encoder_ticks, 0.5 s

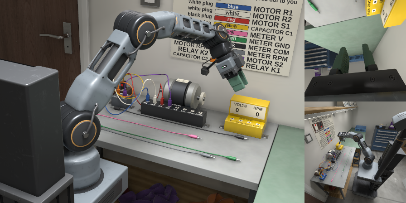R joints 24 35 72 -37 62 -100, 557 -326 1014, 1 -58 -82, 100 1 0, 33. Torso joints 434. Base. Camera -679 -585 1492, 82 39 -41, 44 -90 3
2317,2446,2871,1632,2749,913,33,434,0,0,2048

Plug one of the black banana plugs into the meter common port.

2294,2416,2995,1518,2647,997,23,434,0,0,2049
